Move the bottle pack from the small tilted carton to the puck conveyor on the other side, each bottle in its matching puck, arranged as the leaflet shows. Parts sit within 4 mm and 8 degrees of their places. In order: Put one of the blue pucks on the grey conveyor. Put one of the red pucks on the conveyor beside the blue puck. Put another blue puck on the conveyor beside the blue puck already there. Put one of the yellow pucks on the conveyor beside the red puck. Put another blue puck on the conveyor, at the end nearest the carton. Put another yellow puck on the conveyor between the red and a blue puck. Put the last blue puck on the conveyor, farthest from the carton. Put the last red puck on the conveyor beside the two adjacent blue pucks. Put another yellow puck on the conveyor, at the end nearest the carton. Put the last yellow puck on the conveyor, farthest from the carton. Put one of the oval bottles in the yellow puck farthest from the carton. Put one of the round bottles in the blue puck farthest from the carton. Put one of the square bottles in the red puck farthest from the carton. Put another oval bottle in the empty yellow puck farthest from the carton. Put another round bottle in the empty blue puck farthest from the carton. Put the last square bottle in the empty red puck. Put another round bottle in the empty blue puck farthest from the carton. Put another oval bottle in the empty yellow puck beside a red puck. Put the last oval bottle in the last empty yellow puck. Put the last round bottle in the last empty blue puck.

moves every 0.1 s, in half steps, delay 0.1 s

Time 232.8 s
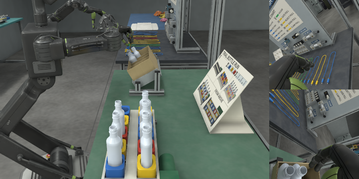C523 R491602681548587496548478585032t515524625i524571626m507571625r490540566l478539559e470576586 L441579734525595517420530448096t515512623i521394624m504394625r487393622l472396602e349579744

R507510511e495488509
R503502500
hold
hold
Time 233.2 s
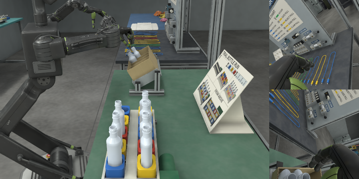C523 R492604684549587496547477585032t515524625i524571626m507571625r490540566l478539559e469573589 L441579734525595517420531448096t515512623i521394624m504394625r487393622l472396602e350578744

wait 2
R499498494
R498498493
hold
R498496496
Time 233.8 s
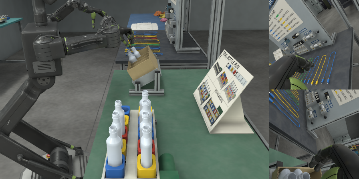C523 R492604684549587497547477585032t515524625i524571626m507571625r490540566l478539559e469573589 L441579734526595517420531448096t515512623i521394624m504394625r487393622l472396602e349579744

hold
hold
R503504500501498498500
R510512503
R517526501
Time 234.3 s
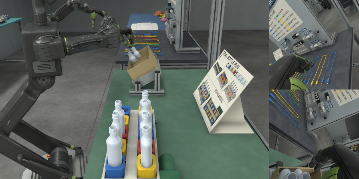C523 R493605684550587497546476585032t515524625i524571626m507571625r490540566l478539559e469573588 L441579734526595517420531448096t515512623i521394624m504394625r487393622l472396602e349578744

R520536498
R518532497
R512520497
hold
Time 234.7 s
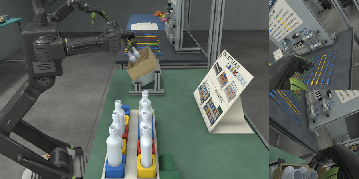C523 R497612684550587497547476585032t515524625i524571626m507571625r490540566l478539559e470578588 L441579734525595517420530448096t515512623i521394624m504394625r487393622l472396602e349579744

R500500497
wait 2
Rt500506500i500493500m500495500
hold
Rt500506500i500493500m500495500
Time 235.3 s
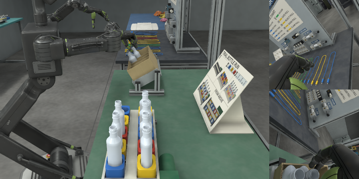C523 R498613684550587497546476585030t515525625i524569626m507570625r490540566l478539559e470579588 L441579734526595517420531448096t515512623i521394624m504394625r487393622l472396602e349579744

Rt500505500i500493500m500495500
Rt500500499i500498500m500495500
Rt500500499i500499499m500494500
Rt500504499i499495498m500499499
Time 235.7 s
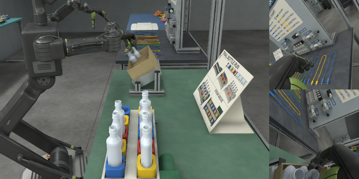C523 R498613684550587497546476585019t515529625i524563627m507563626r490540566l478539559e470579588 L441579734526595517420531448096t515512623i521394624m504394625r487393622l472396602e349579744

Rt501514497i499491498m500497498r500500499l500500499
Rt502520494i499489497m499495497r500500497l501500497
Rm499493497
R497494498t502518495i498489497r500500497l501501497
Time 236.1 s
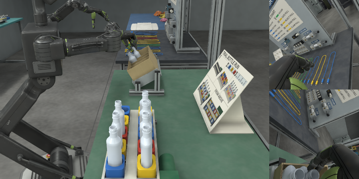C523 R498613684550587497546476585017t514530624i524562626m506562625r490540565l479539558e470579588 L441579734526595517420531448096t515512623i521394624m504394625r487393622l472396602e349579744

R491484498r500500497
R481468498t503518494i497488496l500500498
R466442498t503519494m500493497r500500497l500500498e493448512
R454420500498500499500l500500498e487422513
